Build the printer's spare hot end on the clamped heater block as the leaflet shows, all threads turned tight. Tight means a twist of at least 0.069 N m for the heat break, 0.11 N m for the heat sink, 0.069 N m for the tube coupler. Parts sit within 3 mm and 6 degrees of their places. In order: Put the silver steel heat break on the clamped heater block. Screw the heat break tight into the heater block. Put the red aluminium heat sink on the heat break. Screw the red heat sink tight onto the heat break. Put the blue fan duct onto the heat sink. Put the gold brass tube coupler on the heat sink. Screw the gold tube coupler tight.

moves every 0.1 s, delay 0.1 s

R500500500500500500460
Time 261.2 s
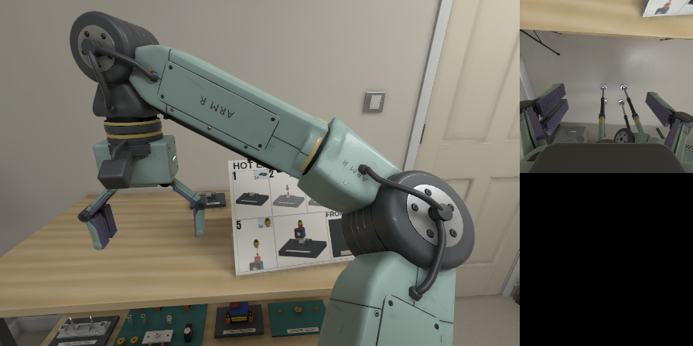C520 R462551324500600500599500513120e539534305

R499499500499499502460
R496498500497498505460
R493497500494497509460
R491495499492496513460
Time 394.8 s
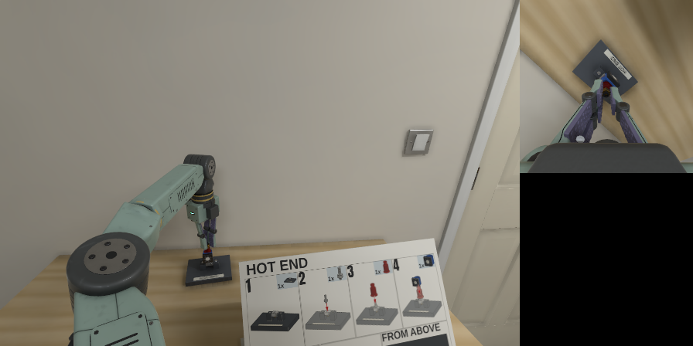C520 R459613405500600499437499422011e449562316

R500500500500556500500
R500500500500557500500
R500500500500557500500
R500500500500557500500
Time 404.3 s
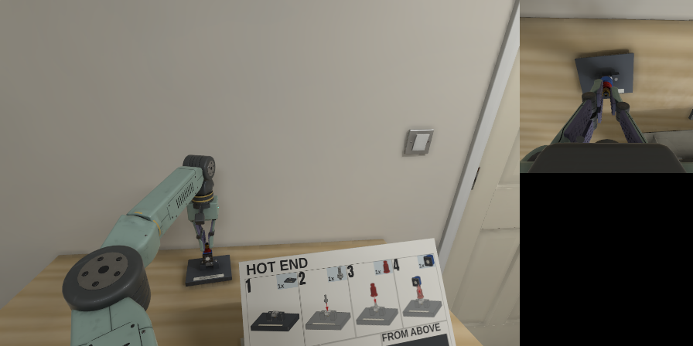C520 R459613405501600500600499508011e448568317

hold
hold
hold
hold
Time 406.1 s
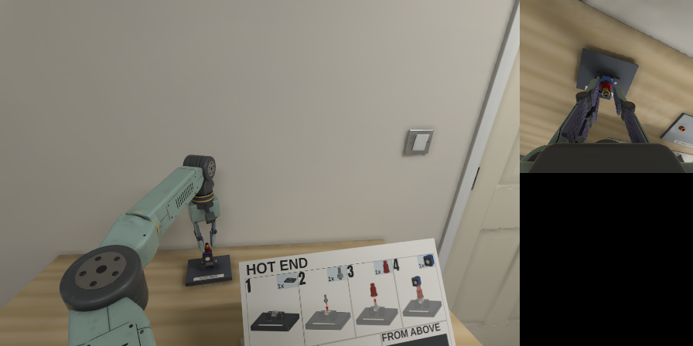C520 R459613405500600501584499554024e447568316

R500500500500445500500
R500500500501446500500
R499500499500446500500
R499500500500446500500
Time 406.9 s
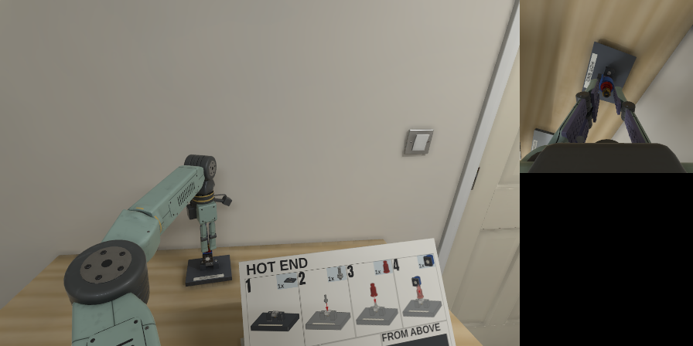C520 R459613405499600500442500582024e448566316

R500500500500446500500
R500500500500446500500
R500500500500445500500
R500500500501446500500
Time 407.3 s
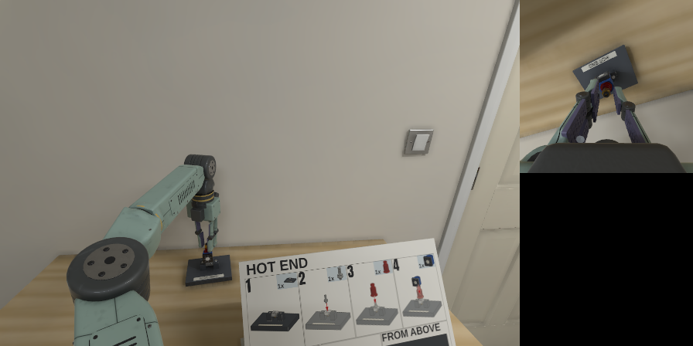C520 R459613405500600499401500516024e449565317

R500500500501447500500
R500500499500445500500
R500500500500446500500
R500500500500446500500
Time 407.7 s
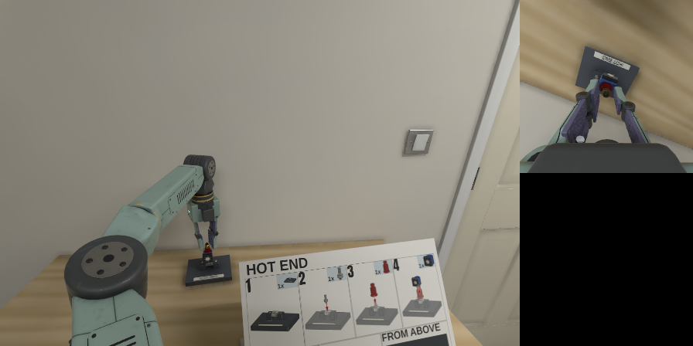C520 R459613405500600500421500439024e449563316

R500500500500445500500
R500500500500445499500
R500499500500447499500
R500499500500446500500
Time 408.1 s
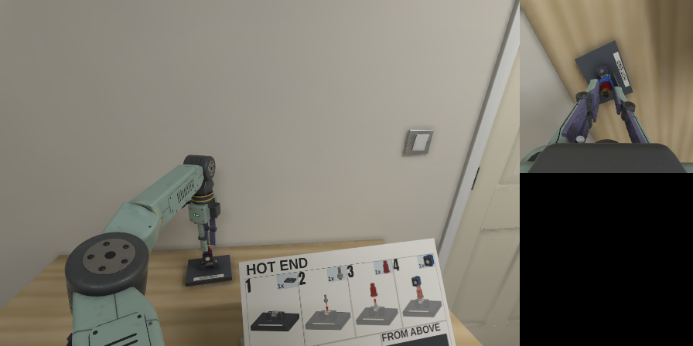C520 R459613405501600500488500401024e449562316

R500500500500450500476
R500501500500468500500
R500500500500487500500
hold
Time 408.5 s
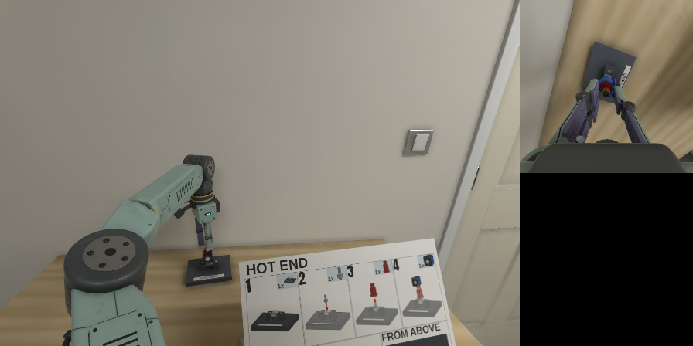C520 R459613405501600500553500415024e449560315

hold
hold
hold
hold
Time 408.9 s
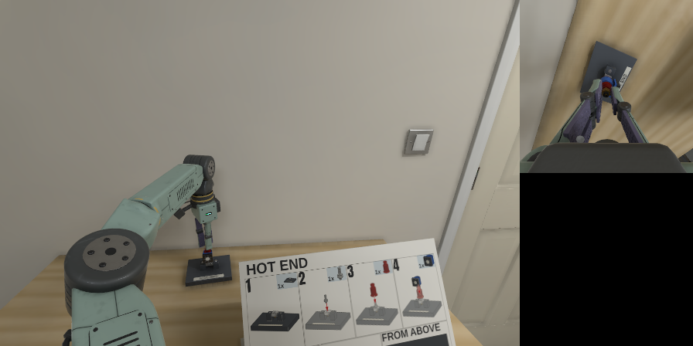C520 R459613405501600500554500416013e449560315

hold
R500500499500523500500
R500500499500546500500
R500500499499555500500
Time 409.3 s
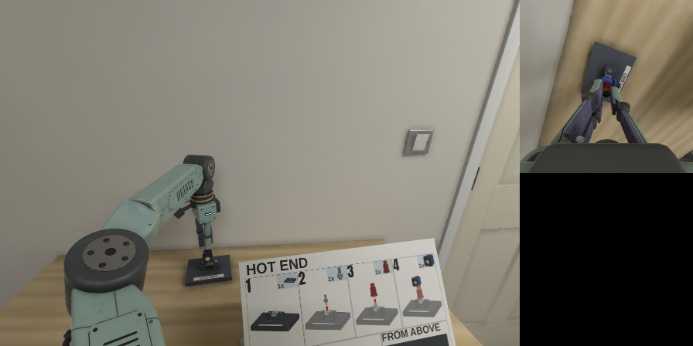C520 R459613405501600501543500410012e449560315

R500500500499556500500
R500500500500556500500
R500500499500556500500
R500500500500557500500
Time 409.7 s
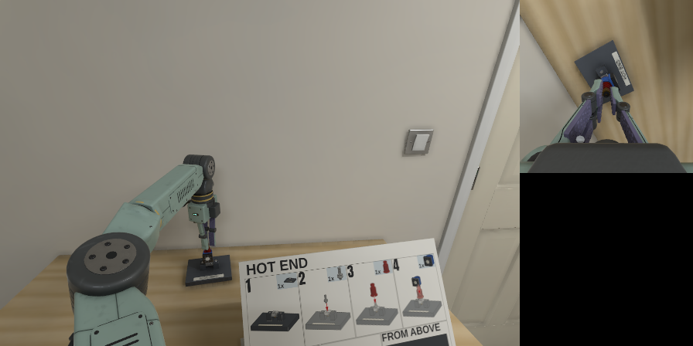C520 R459613405501600499463500407012e449562316

R500500500500556500500
R500500500500556500500
R500500500500556500500
R500500500500557500500
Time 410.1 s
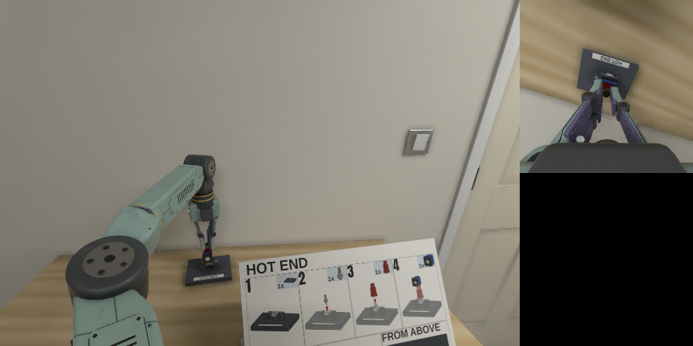C520 R459613405500600499406500465012e449564316

R500500500500556500500
R500500500500556500500
R500500500500556500500
R500500500500555500500
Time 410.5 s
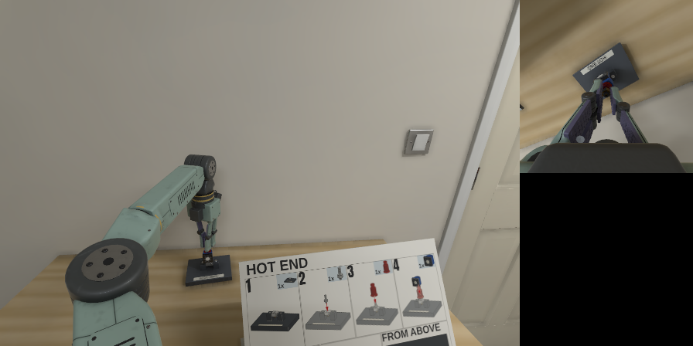C520 R459613405499600499412500547012e449565316

R500500500500555500500
R500500500500555500500
R500500500500556500500
R500500500500557500500
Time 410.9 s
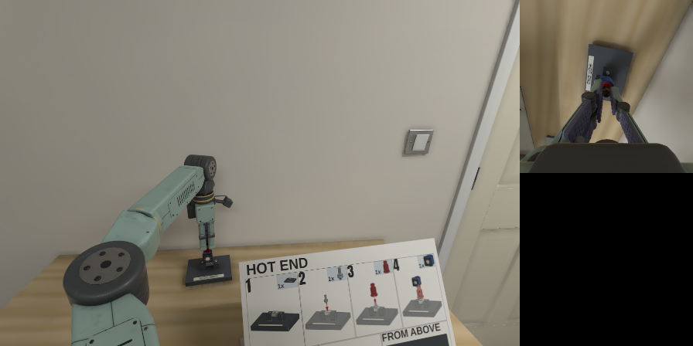C520 R459613405499600500474500597012e448566316

R501500500500556500500
R501500500500555500500
R501500500500555500500
R500500500500556500500
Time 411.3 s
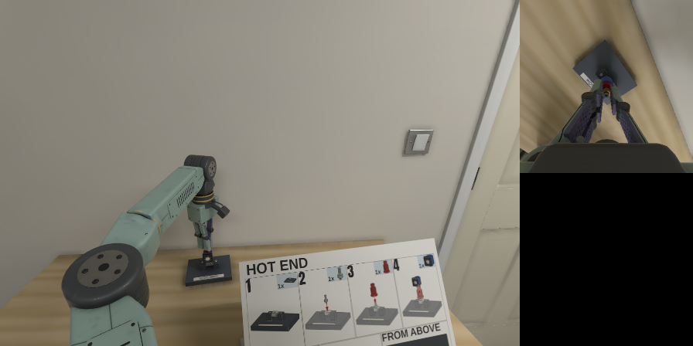C520 R459613405499600501555500584012e448567316

R500500500500554500500
R500500499500544500500
R501500499500530500500
R501500500499518500500
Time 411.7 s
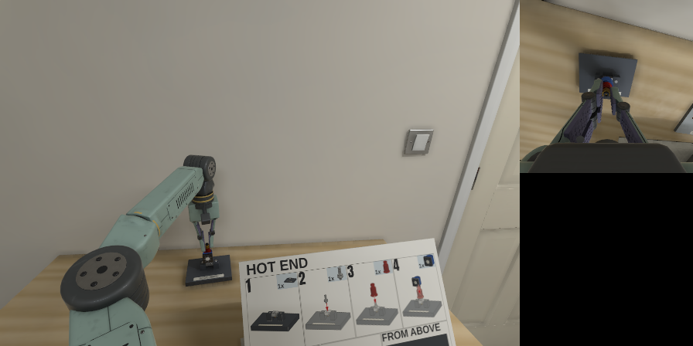C520 R459613405500600501597500524012e447568316

R500500500499509500512
R500500499500505500500
hold
R500500500
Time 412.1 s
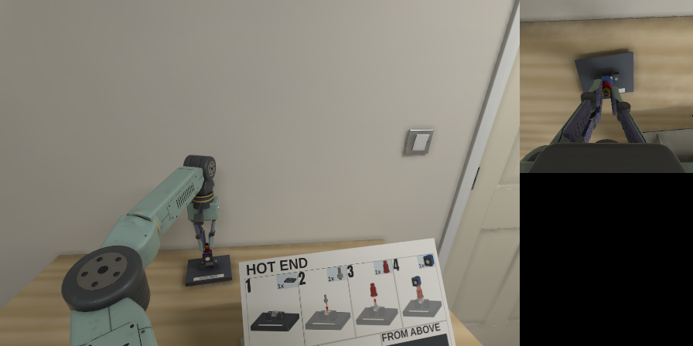C520 R459613405500600501600500505016e447568316

hold
hold
hold
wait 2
R500500500500478500500
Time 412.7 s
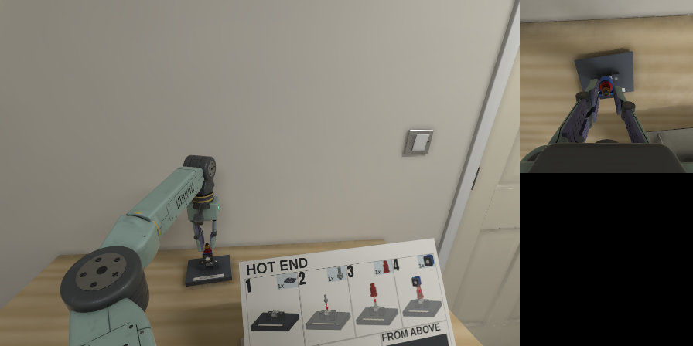C520 R459613405500600501600500505024e447568316

R500500500500455500500
R500500500500446500500
R500500500500446499500
R500500500500446499500
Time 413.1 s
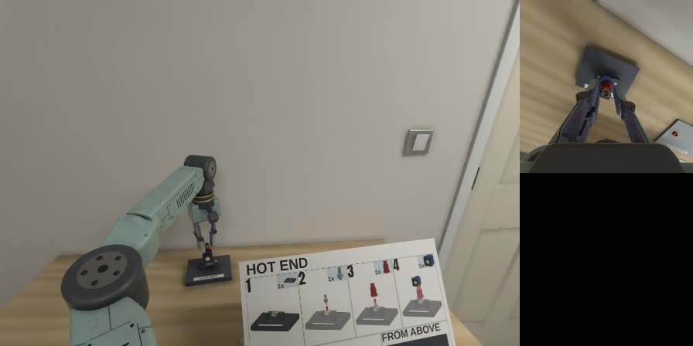C520 R459613405499600501578500562024e447568316

R499500500500446500500
R500500500500446500500
R500500500500446500500
R500500500500446500500
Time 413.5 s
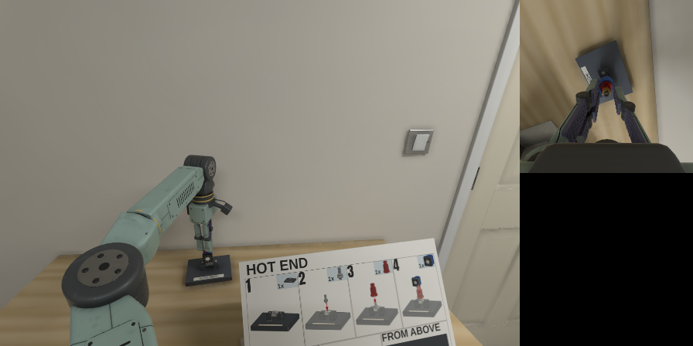C520 R459613405500600500510500599024e448567316

R500500500500445500500
R500500500500446500500
R500500500500446500500
R500500500500446500500
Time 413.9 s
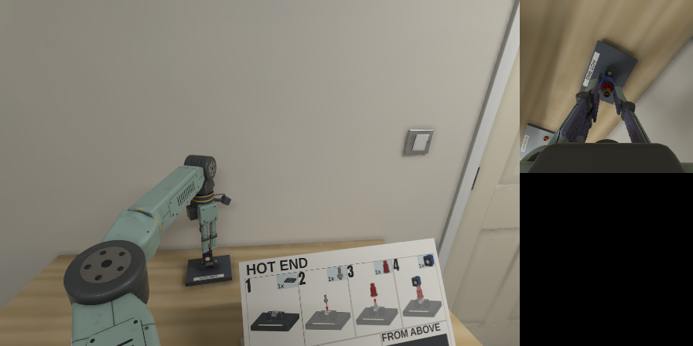C520 R459613405499600500435500576024e448566316

R500500500500447500500
R500500500500446500500
R500500500500447500500
R500500500500445500500
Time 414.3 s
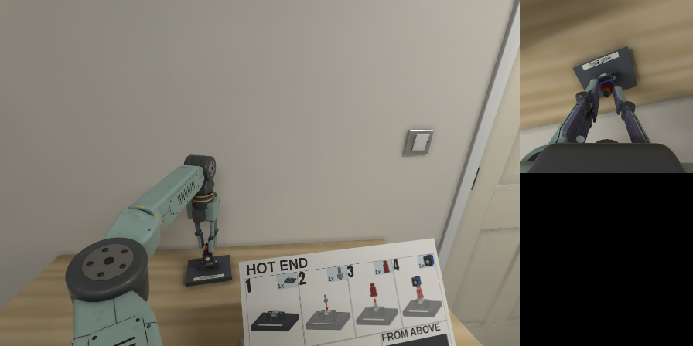C520 R459613405500600499400500506024e449565316

R500500500500446500500
R500499500500447500500
R500500500500446500500
R500500500500446500500
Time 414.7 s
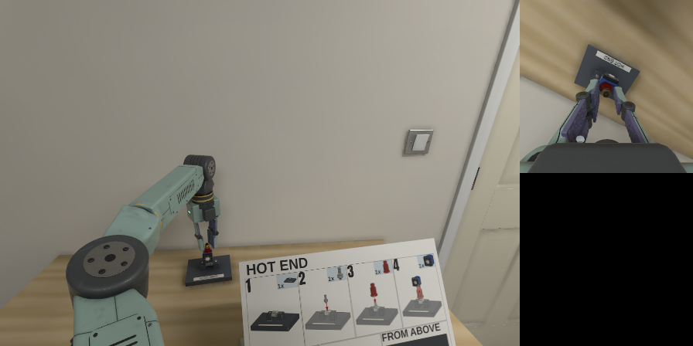C520 R459613405500600499426500433024e449563316

R500500500500445500500
R500500499500445500500
R500500499500446500500
R500500500500446500500
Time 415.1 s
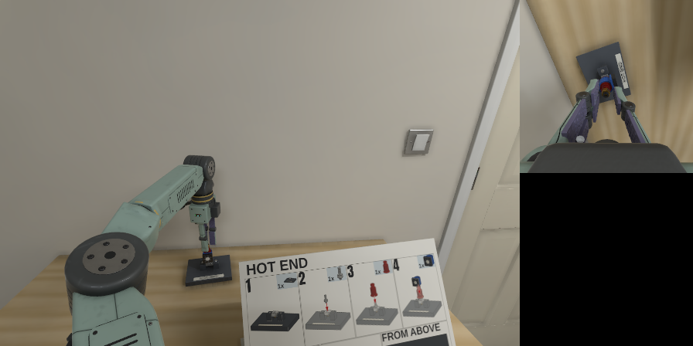C520 R459613405501600500498500400024e449562316

R500500501500450500476
R500500501500468500500
R500500500500488500500
hold
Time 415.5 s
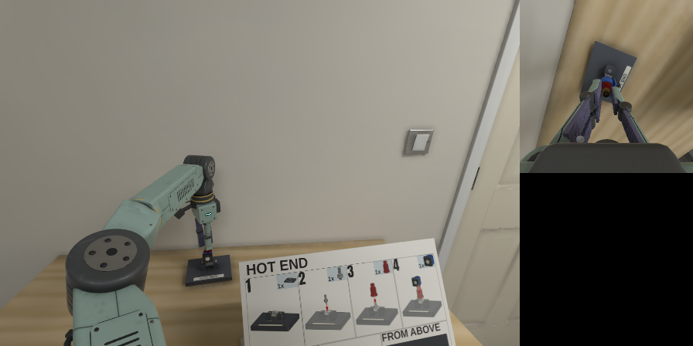C520 R459613405500600500553500415013e449560315

hold
R500500499500522500500
R500500499500543500500
R500500500500550500500
